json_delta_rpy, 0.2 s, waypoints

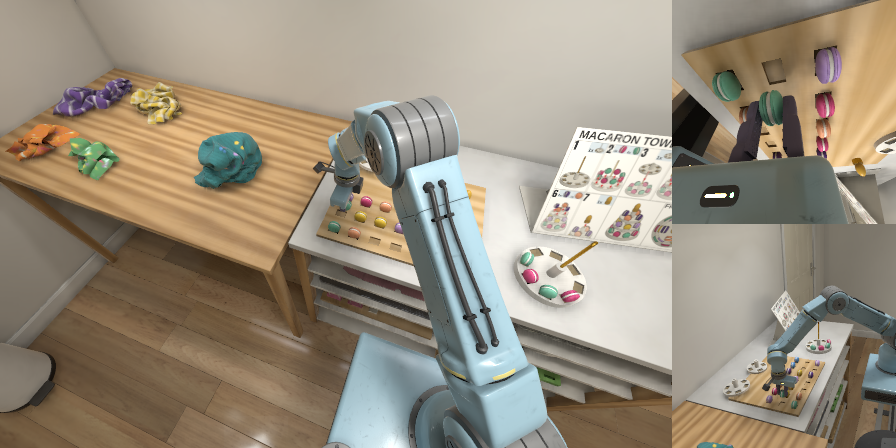R 522 366 69, 1 -1 -100, 100 1 1, 24. Base. Camera 8 210 712, 54 20 -82, 34 -94 0

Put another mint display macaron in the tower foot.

{"arm": {"position": {"x": -12.5, "y": -45.0, "z": 27.8}, "rotation": {"roll": -0.1, "pitch": 0.3, "yaw": 3.1}, "grip": 0.25}, "base": {"forward": 0.0, "left": -0.2, "turn_left": 0.0}}
